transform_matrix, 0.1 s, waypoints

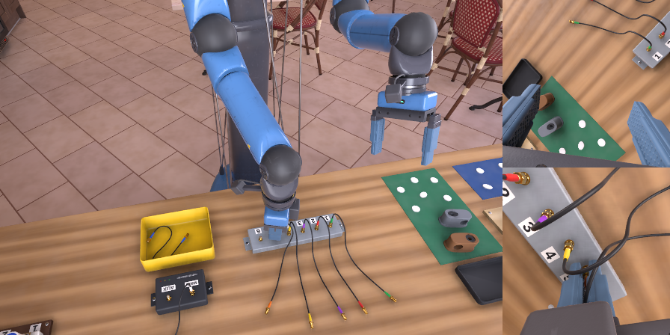R 538 -157 37, 0 0 -100, 89 -46 0, 8. L 566 99 233, 41 -10 -90, -85 -39 -35, 94. Camera 924 -349 688, -66 23 -71, 34 94 -1
right matrix: 0.461 0.887 -0.002 0.538 0.887 -0.461 -0.001 -0.157 -0.001 -0.002 -1.000 0.037; gripper: 0.008
left matrix: 0.318 -0.853 0.414 0.566 -0.916 -0.389 -0.097 0.099 0.243 -0.349 -0.905 0.233; gripper: 0.094

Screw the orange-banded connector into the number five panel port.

right matrix: 0.669 0.744 -0.002 0.539 0.744 -0.669 0.000 -0.157 -0.002 -0.002 -1.000 0.037; gripper: 0.005
left matrix: 0.318 -0.858 0.402 0.566 -0.918 -0.385 -0.097 0.099 0.239 -0.338 -0.910 0.234
